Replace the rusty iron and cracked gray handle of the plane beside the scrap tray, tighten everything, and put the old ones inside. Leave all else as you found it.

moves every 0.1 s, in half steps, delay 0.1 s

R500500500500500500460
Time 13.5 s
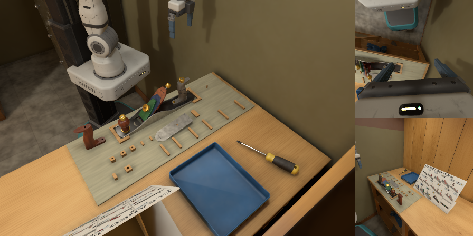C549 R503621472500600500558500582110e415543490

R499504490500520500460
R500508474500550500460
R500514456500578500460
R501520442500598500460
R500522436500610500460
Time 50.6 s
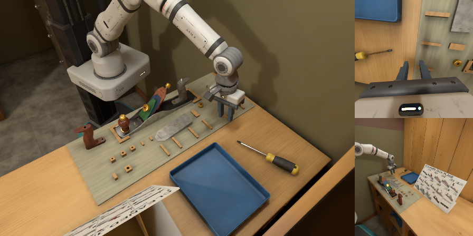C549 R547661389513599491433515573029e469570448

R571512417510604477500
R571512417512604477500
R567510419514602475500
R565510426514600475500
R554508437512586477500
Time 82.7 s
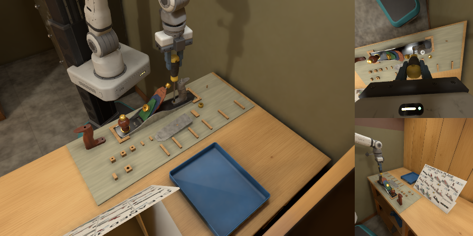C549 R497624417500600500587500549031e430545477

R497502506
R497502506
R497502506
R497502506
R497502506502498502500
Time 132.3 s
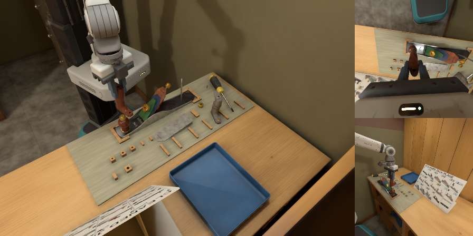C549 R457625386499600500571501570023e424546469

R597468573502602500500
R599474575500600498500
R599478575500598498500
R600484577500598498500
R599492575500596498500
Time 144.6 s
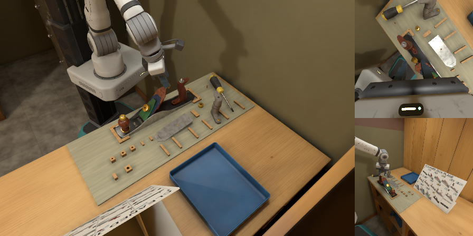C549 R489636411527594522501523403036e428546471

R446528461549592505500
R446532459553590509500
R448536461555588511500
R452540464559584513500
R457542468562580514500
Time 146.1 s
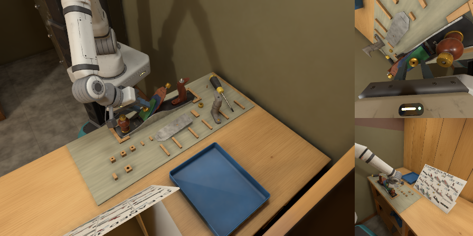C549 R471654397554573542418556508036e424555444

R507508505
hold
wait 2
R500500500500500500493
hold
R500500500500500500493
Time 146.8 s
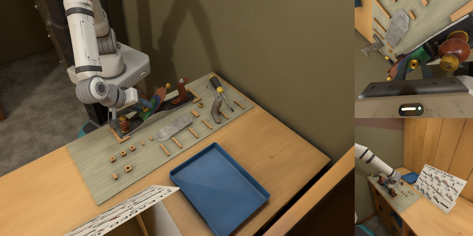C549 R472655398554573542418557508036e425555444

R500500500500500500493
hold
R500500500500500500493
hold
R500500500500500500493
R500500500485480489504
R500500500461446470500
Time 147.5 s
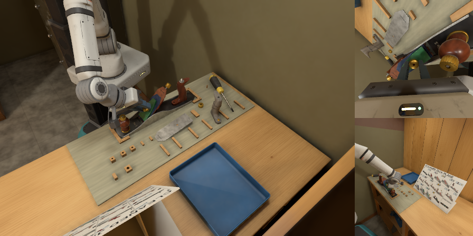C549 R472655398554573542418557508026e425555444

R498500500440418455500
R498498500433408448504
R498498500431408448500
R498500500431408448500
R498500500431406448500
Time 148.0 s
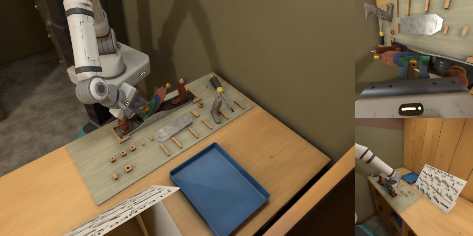C549 R472655398554573542462566435025e425555444

R498500500431406448500
R498500500431406448500
R498500500431408448500
R498500500433406448500
R498500500433406448500
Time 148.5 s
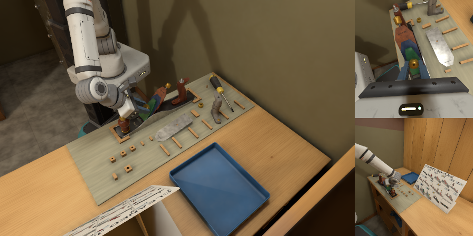C549 R472655397555573541550511414024e425555444

R500500500431406448500
R500500500431408448500
R500500500431406450500
R500500500431406450500
R500500500431406448500
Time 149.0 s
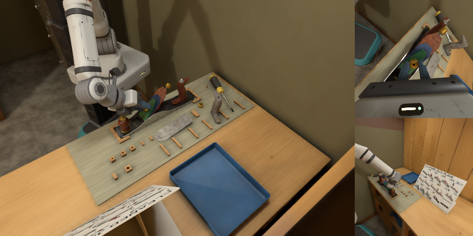C549 R472655397555572542582444490025e425555443

R498500500431408448500
R498500500431408448500
R498500500431408448500
R498500500431406448500
R498500500431406448500
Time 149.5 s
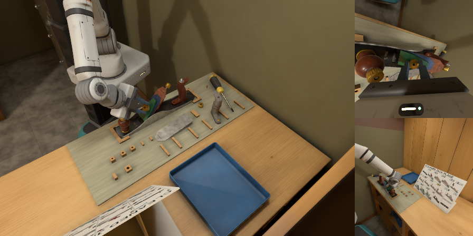C549 R472655397555572542522439576024e425555443

R500500500431408446500
R500500500431408446500
R500500500431408448500
R500500500431408448500
R498500500446426459500
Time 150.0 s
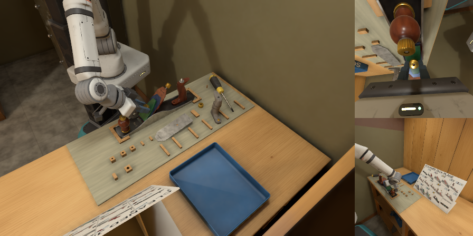C549 R472655397555572542437503577024e425555443

R498500500472460479500
hold
hold
R500500500500500500500
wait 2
R500500500500500500510
R500500500500500500509
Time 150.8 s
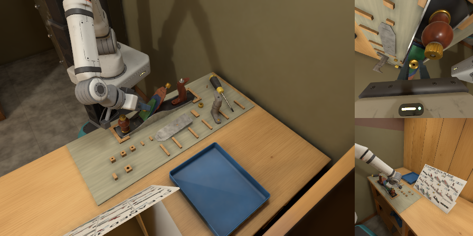C549 R472655397555572542419533548024e425555443

hold
hold
hold
hold
R500498500515520513500
R500498500541554532500
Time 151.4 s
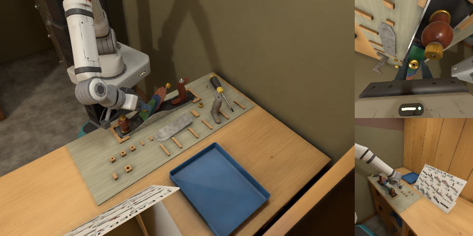C549 R472655397555572542419533548033e425555443

R500500500561580547500
R498500500567590552500
R498500500569592554500
R500500500569592554500
R500500500569592552500
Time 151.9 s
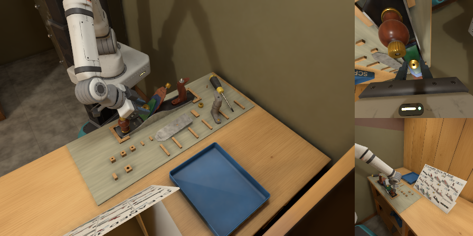C549 R472655397555572542465474590033e425555443

R500500500569592552500
R500498500569592554500
R500500500569592554500
R500500500569592554500
R500500500569594552500
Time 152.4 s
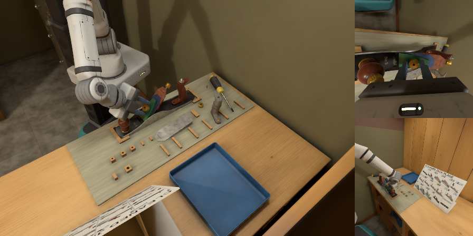C549 R472655397554573542553431550033e425555443

R500500500569594552500
R500500502569592552500
R500500500571592552500
R500500500571592552500
R500500500569592554500
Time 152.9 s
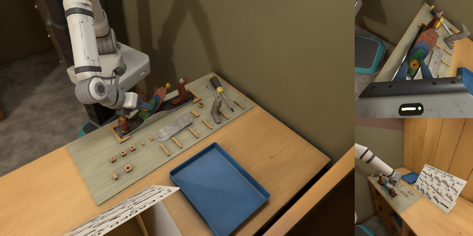C549 R472655398555572542581466453033e425555443

R500498500569592554500
R500498500569592554500
R500500500569592552500
R500500500569592552500
R500500500569594554500
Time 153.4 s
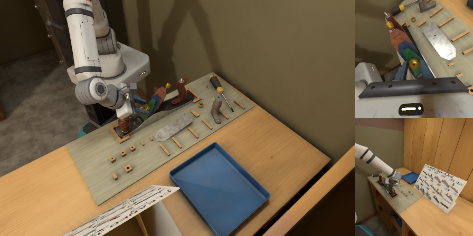C549 R472655397555572542518539410033e425555443

R500500500569592554500
R500500502569592554500
R500500500554572541500
R500498500528538521500
hold
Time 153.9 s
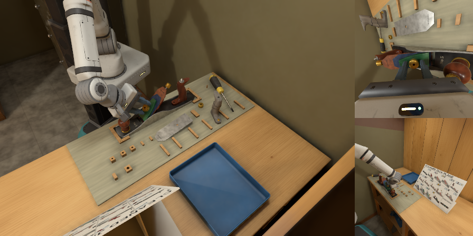C549 R472655398555572542437569464033e425555443

R500500500
R500500500500500500500
hold
hold
R500500500500500500487
hold
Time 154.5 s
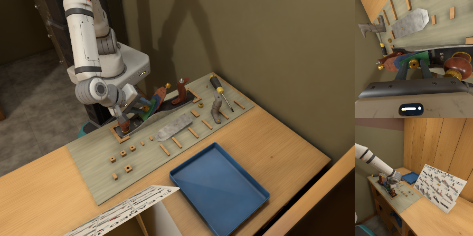C549 R472655397555572542433568470033e425555443

hold
hold
R500500500485480489500
R500500500459446470500
R500500498439420453500
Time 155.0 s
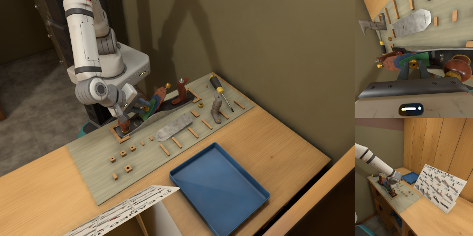C549 R472655397554572542440569459025e425555443

R500500498433410446500
R500500500431408446500
R500500500431408446500
R500500500431408446500
R500500500431408446500
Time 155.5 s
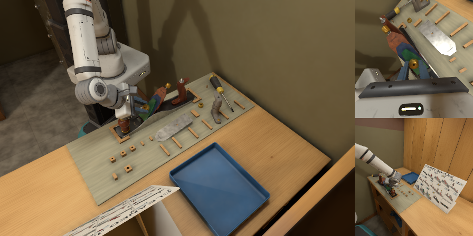C549 R472655397555572542525534409025e425555443

R500500500431408448500
R500500500431408448500
R500500500431406448500
R500498500431406446500
R500498500429408446500
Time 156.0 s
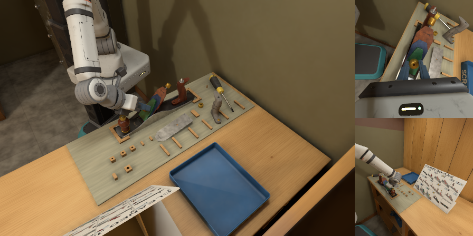C549 R472655397555572542583461460025e425555443

R500498500429408446500
R500498500431408448500
R500498500431408448500
R500498500431408446500
R500498500429408446500
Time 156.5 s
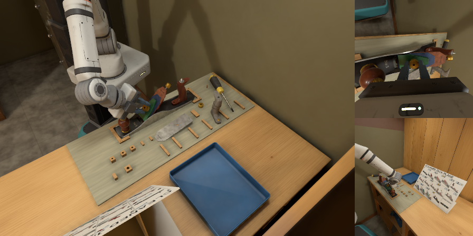C549 R472655397555572543547431555025e425555443

R500498498431408446500
R500500498431408446500
R500500500431408446500
R500500498429410446500
R500500498431410446500
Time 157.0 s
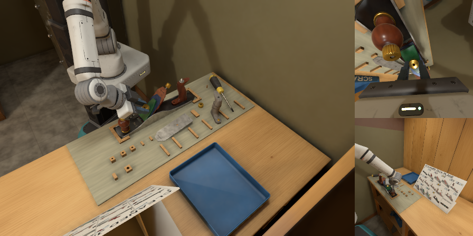C549 R472655397555572543458480588025e425555443

R500500498431408446500
R500500498444428457500
R500500498470462479500
hold
hold
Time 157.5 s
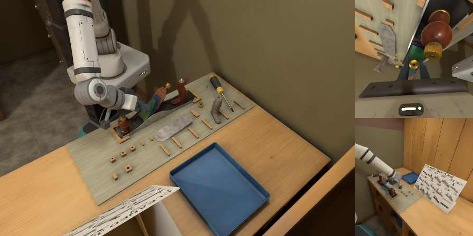C549 R472655397555571543419533549025e425555443

R500500498500500500510
R500500498500500500509
hold
hold
R500498502504506504500
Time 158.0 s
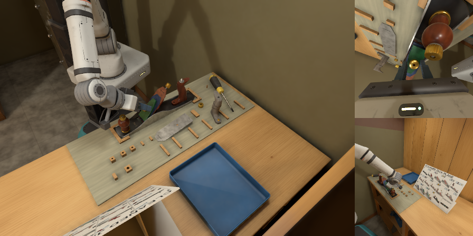C549 R472655397555571543419533549034e425556443

R500498502526536522500
R500500500552568541500
R500500500567588552500
R500500500571592554500
R498500500571592554500
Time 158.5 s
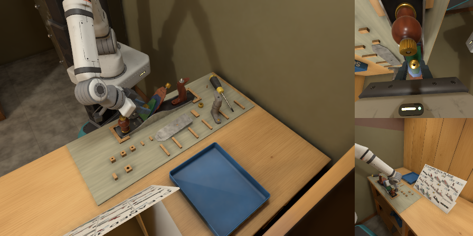C549 R472655397555572542449488585034e425555443

R498500500571590554500
R500500500569590554500
R500498500569592554500
R500500500569592554500
R500500500571592554500
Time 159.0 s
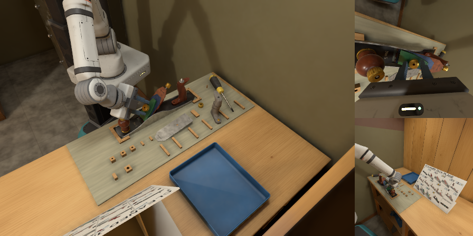C549 R472655397555572542538433564034e425555443

R500500500571592554500
R500500500569592552500
R500500500569590552500
R500500500569590554500
R500500500571592554500
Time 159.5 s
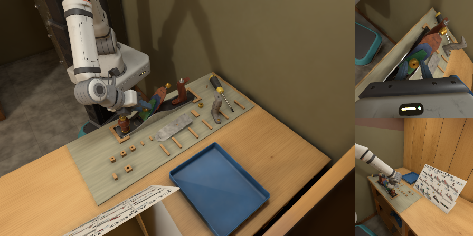C549 R472655397555572543583453471034e425555443

R500498500571592554500
R500498500569592554500
R500500500569590554500
R500500502569592554500
R500500500571592554500
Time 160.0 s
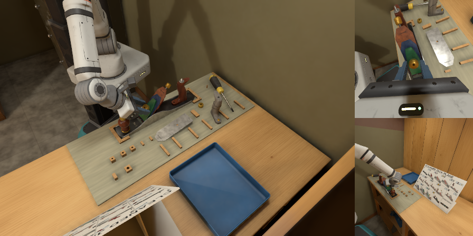C549 R472655397555572543535526410034e425555443

R500500500569592554500
R500500500569592554500
R500498500569592554500
R500498500565586548500
R500500500543556532500
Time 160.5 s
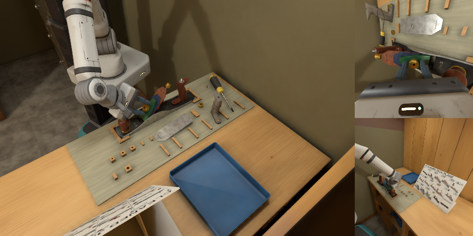C549 R472655397555572543447569451034e425555443

hold
hold
hold
R500500500500500500487
hold
hold
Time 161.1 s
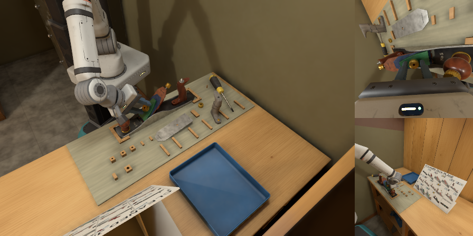C549 R472655397555572543434569470030e425555443

hold
R500500500485480489500
R500500500459446468500
R500500500437420452500
R498500500431410446500
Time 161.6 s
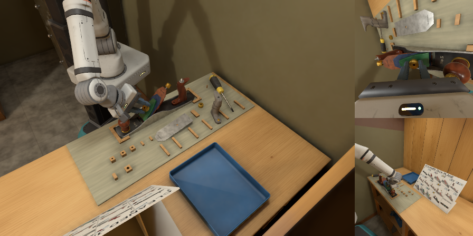C549 R472655397555572543447570452025e425555443

R498500500429410446500
R498500500431410446500
R498500500431408448500
R498500498429408448500
R500500498429408446500
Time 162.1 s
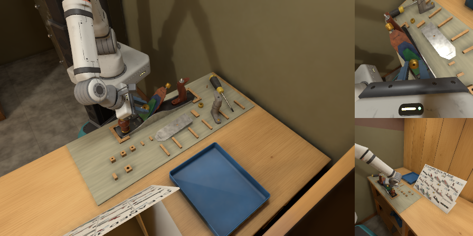C549 R472655397556571542533528410025e425555443

R500500498431408446500
R500500498431408448500
R500500498429410446500
R500500498429410446500
R500500498429408446500
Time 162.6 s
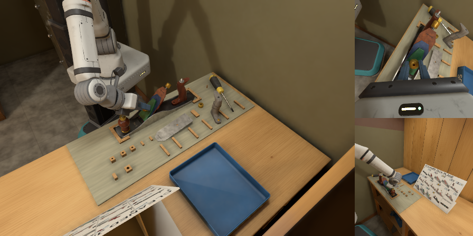C549 R472655397556571543583454468025e425555443

R500500498429408446500
R500500498429410446500
R500500498429410446500
R500498498429410446500
R500498498429410446500
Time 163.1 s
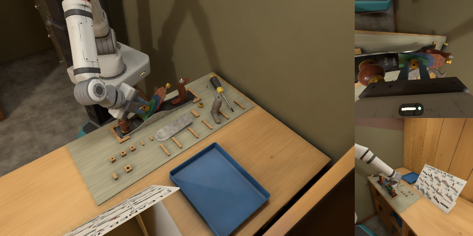C549 R472655397556571543539432563025e424555443

R500498498429410446500
R500498498429408446500
R500498498429408446500
R500498500429410446500
R500498500431410446500
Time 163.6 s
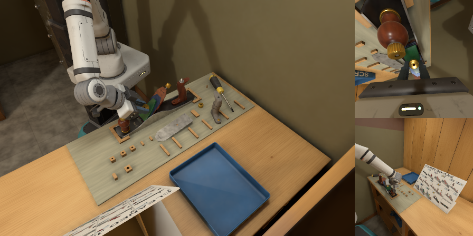C549 R472655397556571543450487586025e425556443

R500498500444428457500
R500498500470462477500
hold
hold
hold
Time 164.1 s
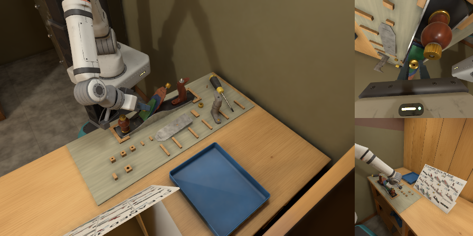C549 R472655397556571543420534549025e424555443

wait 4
R500498500500500500510
R500498500500500500509
hold
hold
R500500500515518511500
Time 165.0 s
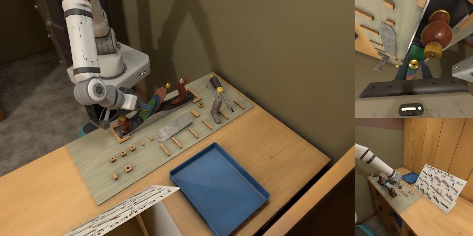C549 R472655397556571543420534549034e424555443

R500500500543552532500
R500500500563580548500
R500500500569590554500
R500498500569590554500
R500498500571590554500
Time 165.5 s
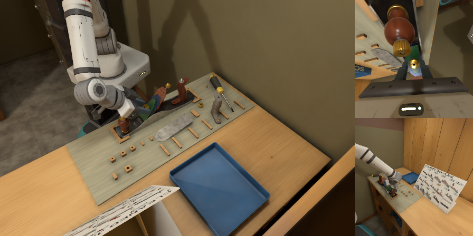C549 R472655397556571543457481588034e425555443

R500500500571590554500
R500500500571592554500
R500500500571592554500
R500498500571590554500
R498500500571590554500
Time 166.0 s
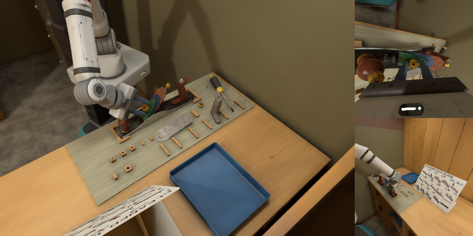C549 R472655397556571543546431556034e424555443

R500500500571590554500
R500500500571590554500
R500500500571590554500
R500500500571590554500
R500500500571590554500
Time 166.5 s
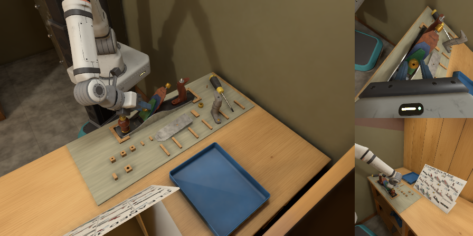C549 R472655397556571543582459461034e424556442

R500498500571590554500
R500500500572592556500
R500500500570592556500
R500500500569590554500
R500498500571590554500
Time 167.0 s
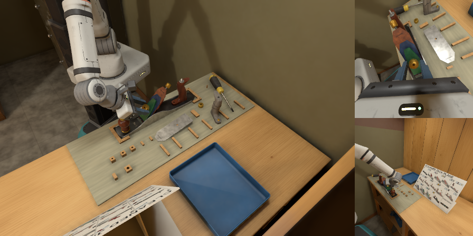C549 R472655397556571543526534410034e425556443

R500498500571590554500
R500500500556572543500
R500500500528538521500
hold
hold
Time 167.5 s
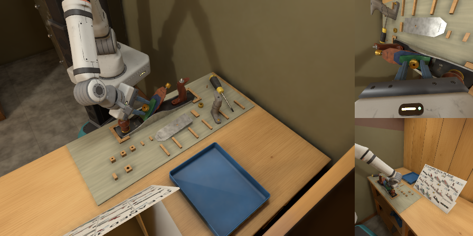C549 R472655397556571543462568437034e424556442

R500500500500500500487
hold
hold
hold
R500500500496494496500
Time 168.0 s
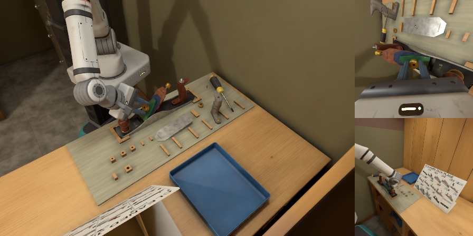C549 R472655397556571543462568437026e424556443

R500500500472464479500
R500500500446432461500
R500500500431414450500
R498500500429410446500
R500500500431410446500
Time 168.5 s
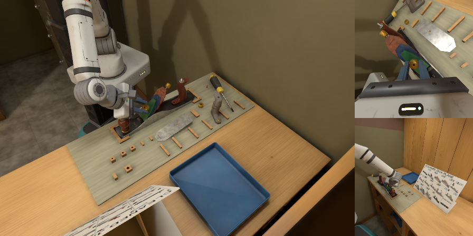C549 R472655397556571543516541410025e424555443

R500500500431410446500
R500500500429408446500
R500500500429408446500
R500500498429410446500
R500500498429410446500
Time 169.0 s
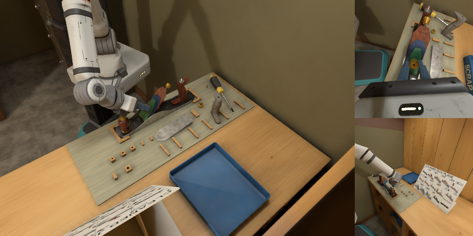C549 R472655397556571543580467450025e424555443

R500500498429410446500
R500500498429410446500
R500500498429410446500
R502500498429410446500
R502498498429410446500
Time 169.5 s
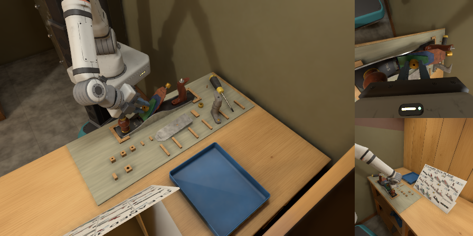C549 R471655397556571543554429545025e424556443

R502498498429410446500
R502498500428410444500
R502498500428410444500
R502498500428410444500
R502498500428410444500
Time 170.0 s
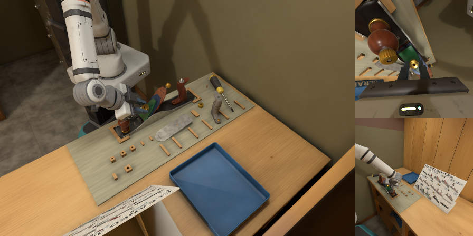C549 R471655397556571543467471590025e424556442

R502498500428410444500
R502498500433416448500
R502498500457446466500
R500498502483478486500
hold
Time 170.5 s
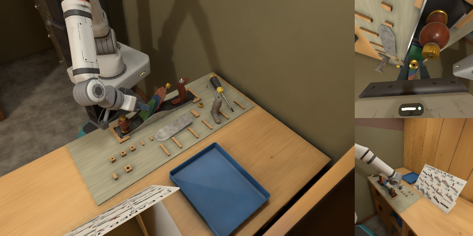C549 R471655397556571543420533551025e424556442

hold
R500498502500500500510
R500498502500500500509
hold
hold
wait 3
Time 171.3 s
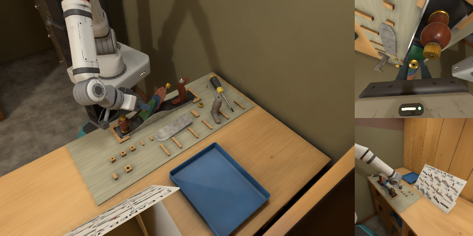C549 R471655397556571543420534550033e424555443

hold
R500500500506506503500
R500500500528536521500
R500500498554568541500
R500498500567586552500
